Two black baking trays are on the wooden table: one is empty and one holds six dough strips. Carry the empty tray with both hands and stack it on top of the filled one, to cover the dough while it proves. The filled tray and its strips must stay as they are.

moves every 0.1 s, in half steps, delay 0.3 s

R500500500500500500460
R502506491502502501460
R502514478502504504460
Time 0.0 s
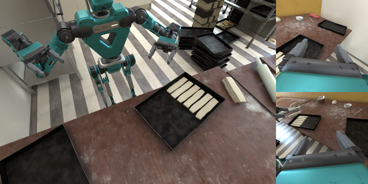C553 R405601363580541456453496412094e341646409 L524615389456528415412504547094e556646492

R499524456505506506464
R494532432508508509500
R497540412509510512500
R504548400509512515500
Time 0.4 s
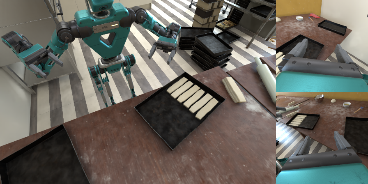C553 R405604357577544455451496413070e341645408 L524615389456528415412504547094e556646492

R513556399511514516500
R520562402512516517500
R528564421514518518500
R530562448514518518500e480418467
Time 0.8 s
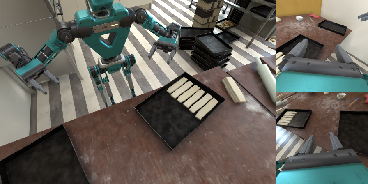C553 R406615336568556453444497417052e336636403 L524615389456528415412504547094e556646492

R528562464511518519500e498446463
R525560458512516517500e532500449
R523558442512516514500e555528439
R520556432511516516500e568536439
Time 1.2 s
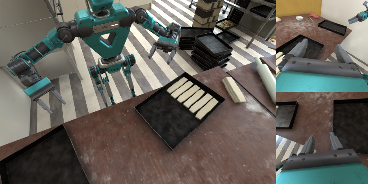C553 R413629323553569451434496425052e334621395 L524615389456528415412504547094e556646492

R519562423512516520500
R521570418515516519500
R522570423512514517500
R520564435507512513500
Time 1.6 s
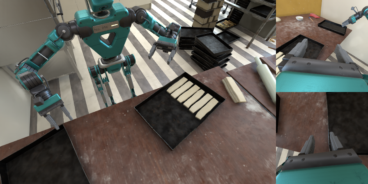C553 R417642308537580453426494433052e349628381 L524615389456528415412504547094e556646492

R517550455
R511534473
R504518488500500500500
hold
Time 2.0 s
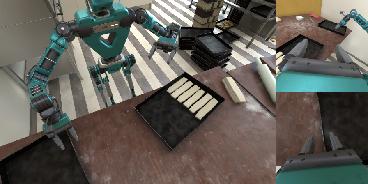C553 R422656294525586456422491438052e364632373 L524615389456528415412504547094e556646492

R500500500
hold
R498502499500500500489
R501514496
R502528494
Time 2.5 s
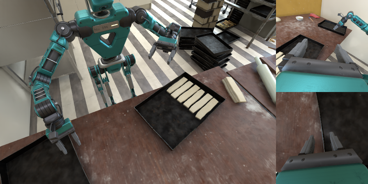C553 R422659293525586456422491438052e365632372 L524615389456528415412504547094e556646492

R503536492
R505540491
R505538491
R503536492
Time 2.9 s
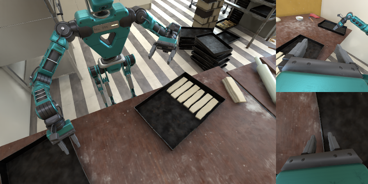C553 R423663292525586456422491438041e366634373 L524615389456528415412504547094e556646492

R504526495
R502516497
R501508498
hold
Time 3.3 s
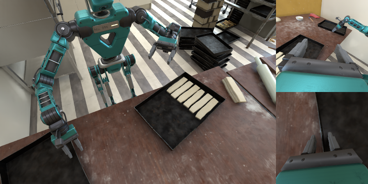C553 R423671290525586456422491438041e368636373 L524615389456528415412504547094e556646492

hold
hold
R500500500500502500460
hold
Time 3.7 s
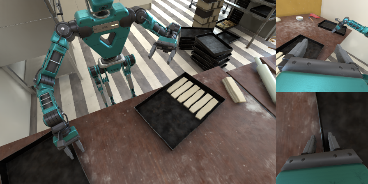C553 R424673289525586456422491438041e368636373 L524615389456528415412504547094e556646492

R500500500
hold
hold
hold
hold
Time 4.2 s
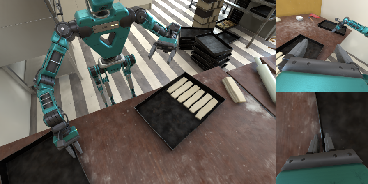C553 R424673289524586456421491439013e368636373 L524615389456528415412504547094e556646492

hold
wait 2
R501500508500494500500 L496504489503498500460
R501500518500488500500 L491510475503498500460
R501500531500480500500 L490516454506498499460
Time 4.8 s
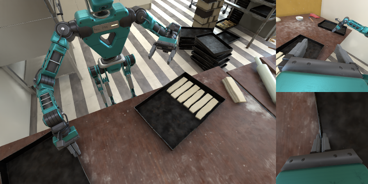C553 R424673289525586456421491439007e368636373 L524615389456528415412504547094e556646492

R501500541500472500500 L491520433508496499460
R500502548500472503500 L486526416508494499468
R500502556502476501500 L477530412510492500500
R502502562503476500500 L460532418513492500500e472516405
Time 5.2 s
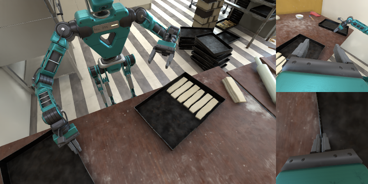C553 R424672295530586458429491430008e363636376 L522618379457532415411502546075e558645482

R500502566503476500500 L442536428514492498500
R501502571504474498500e460498529 L431540439514490498500
R501502574504472498500 L425542450516490499500
R499502573503474500500 L430542443516490499500
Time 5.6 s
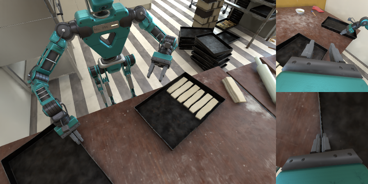C553 R423672307535586463440490420008e354635381 L514625360462540416409499541052e552648462

R497502569503474500500 L439540432514490498500
R497502566503474500500 L445540427514490498500
R497502566506476499500 L449540422516490499500
R497502563504476501500 L450540421516492499500
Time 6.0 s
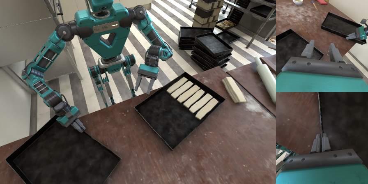C553 R422672322541586469455489411008e345633388 L498635347469550419406495533052e541650445

R496502560504476501500 L452540422514492498500
R496502560504476501500 L453542423514492498500
R496502560503476500500 L455544424513492500500
R497502553503476500500 L463544431510492500500
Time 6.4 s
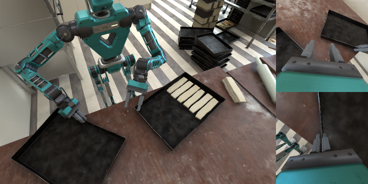C553 R421672336545586476469490405008e337626393 L487644329475559423404493526052e529647429

R497502546504478501500 L471542442506496499500
R499502534504484501500 L482536458503498500500e477474477
R499502524503488500500 L491524473e491480485
R499502514503490500500 L498512486
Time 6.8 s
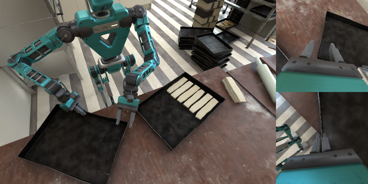C553 R420672346548586483483490402008e332619396 L479653313479565427403492521052e516640419

hold
hold
hold
hold
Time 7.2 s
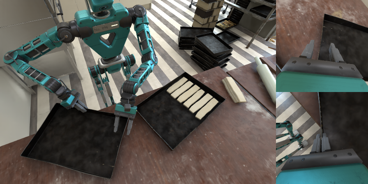C553 R419672349549586485487490401008e331616397 L477657310479566427402491520052e515637416

hold
R502502501503502500500 L501516493500500500490
R500502500503506500500 L499532484
R500500497502510501500 L496540482e488494496
R498500496502512501500 L495542484e493488492
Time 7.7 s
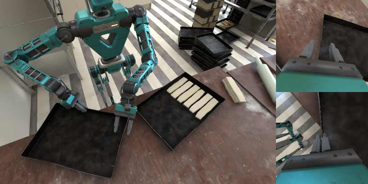C553 R419672350549586485486490401007e331616397 L478658309479566427402491520052e514637416

R498500496500508500500 L495540486
L497536488
L496528492
L498518496
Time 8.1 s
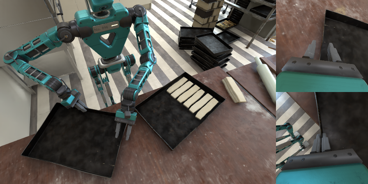C553 R419672350547586483480492402007e331616397 L477667305479566427402491520042e512636415

L500508497e501494498
hold
hold
hold
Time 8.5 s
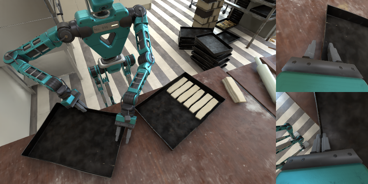C553 R419672350547586483480491402007e331616397 L476671304479566427403491521042e510635414

L500502500500500500460
L500502500500500500460
L500502500499500502460
L500500500497500500461
hold
L500502500500500500500
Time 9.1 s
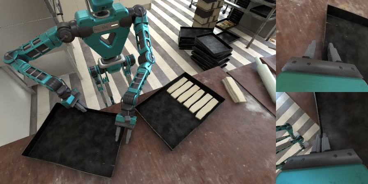C553 R419672350547586483480491402007e331616397 L476671304479566428402491520035e510635414

hold
hold
hold
hold
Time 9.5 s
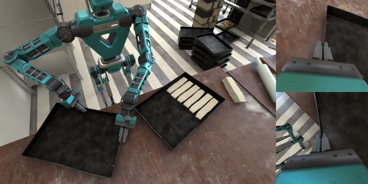C553 R419672350547586483480491402007e331616397 L476671304479566427402491520008e510635414

R498488499495500504500 L500490500495500504500
R500474497489500507500 L500472500489500507500
R502446497487500507500 L503440500485500509500
R503420500487500507500 L506414502484500511500
R510404503491498505500 L515402509485498509500
